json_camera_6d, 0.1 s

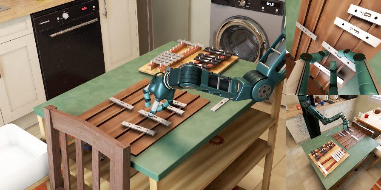R 37 49 1443, -28 66 70, 68 65 -34, 30, tips 0 -23 153, 20 12 153, -20 12 153. Base. Camera 802, -5 -87 -48
{"arm": {"position": [0.037, 0.049, 1.443], "rotation": [0.683, -0.379, 0.625, 0.675, 0.653, -0.342], "gripper": 0.030, "thumb": [0.000, -0.023, 0.153], "index": [0.020, 0.012, 0.153], "middle": [-0.020, 0.012, 0.153]}, "base": [0.000, 0.000, 0.000]}

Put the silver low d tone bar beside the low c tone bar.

{"arm": {"position": [0.039, 0.059, 1.448], "rotation": [0.689, -0.376, 0.619, 0.670, 0.656, -0.347], "gripper": 0.030, "thumb": [0.000, -0.023, 0.153], "index": [0.020, 0.011, 0.153], "middle": [-0.020, 0.011, 0.153]}, "base": [0.000, 0.000, 0.000]}
